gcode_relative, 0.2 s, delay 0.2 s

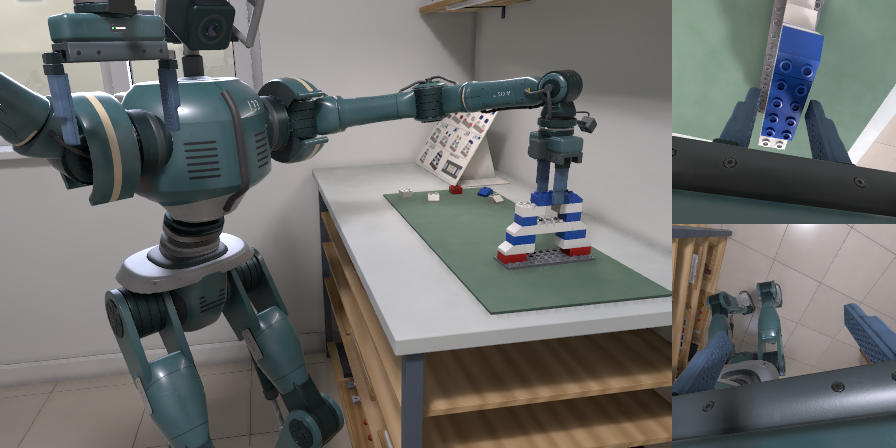R 314 -273 1194, 0 0 -100, 0 -100 0, 110. L 520 472 985, 0 0 -100, 82 -57 0, 45. Base. Camera 920 -541 1266, -67 68 -31, 72 69 -4

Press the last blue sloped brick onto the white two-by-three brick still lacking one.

T2 G91 G1 X-0.7 Y0.5 Z9.6 A0.0 B0.0 C0.0 S45.5
